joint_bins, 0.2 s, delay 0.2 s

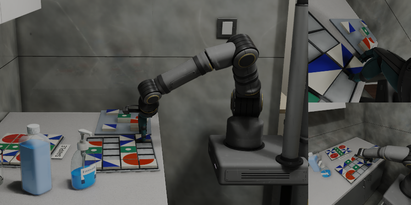R joints -79 35 -65 109 -6 64 104, 426 60 931, 0 0 -100, 8 -100 0, 46, tips 14 9 105, 18 68 105, 3 68 105. Torso joints 518. Base. Camera 416 1590 1490, -2 -96 -27, -100 2 1

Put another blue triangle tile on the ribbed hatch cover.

128 128 128 128 128 128 128 163 128 126 128 128 129 128 128 129 128 128 128 128 128
